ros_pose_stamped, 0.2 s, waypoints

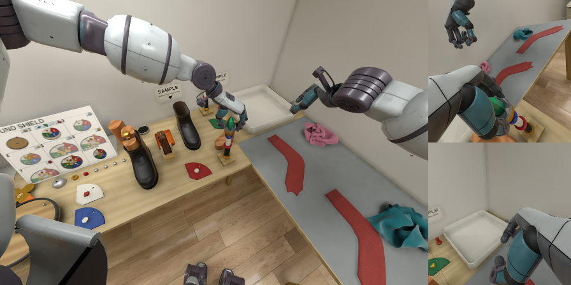R 702 -210 1119, 25 43 -87, 89 -45 4, 18, tips 24 31 133, 25 85 135, 9 55 93. L 618 38 1035, 2 1 -100, -21 98 1, 45, tips 21 -24 153, 34 -90 155, 8 -89 155. Base. Camera 145 15 1505, 61 12 -78, 20 -98 0
right_pose: {position: {x: 0.7020, y: -0.2102, z: 1.1195}, orientation: {x: -0.820, y: -0.512, z: -0.227, w: 0.119}}
right_gripper: {position: 0.0185}
right_thumb: {thumb_x: 0.0240, thumb_y: 0.0309, thumb_z: 0.1330}
right_index: {index_x: 0.0253, index_y: 0.0850, index_z: 0.1350}
right_middle: {middle_x: 0.0085, middle_y: 0.0546, middle_z: 0.0929}
left_pose: {position: {x: 0.6182, y: 0.0377, z: 1.0353}, orientation: {x: -0.107, y: 0.994, z: 0.005, w: 0.009}}
left_gripper: {position: 0.0452}
left_thumb: {thumb_x: 0.0210, thumb_y: -0.0239, thumb_z: 0.1529}
left_index: {index_x: 0.0337, index_y: -0.0897, index_z: 0.1548}
left_middle: {middle_x: 0.0083, middle_y: -0.0892, middle_z: 0.1546}
base: {forward: 0.0000, left: 0.0000, turn_left: 0.000}

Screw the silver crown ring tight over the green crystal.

right_pose: {position: {x: 0.7021, y: -0.2100, z: 1.1195}, orientation: {x: -0.820, y: -0.512, z: -0.226, w: 0.119}}
right_gripper: {position: 0.0186}
right_thumb: {thumb_x: 0.0240, thumb_y: 0.0310, thumb_z: 0.1330}
right_index: {index_x: 0.0251, index_y: 0.0850, index_z: 0.1349}
right_middle: {middle_x: 0.0085, middle_y: 0.0544, middle_z: 0.0922}
left_pose: {position: {x: 0.6172, y: 0.0375, z: 1.0333}, orientation: {x: 0.015, y: 1.000, z: 0.008, w: 0.009}}
left_gripper: {position: 0.0304}
left_thumb: {thumb_x: 0.0217, thumb_y: -0.0400, thumb_z: 0.1500}
left_index: {index_x: 0.0326, index_y: -0.0816, index_z: 0.1533}
left_middle: {middle_x: 0.0083, middle_y: -0.0811, middle_z: 0.1525}
base: {forward: -0.0001, left: -0.0001, turn_left: 0.000}
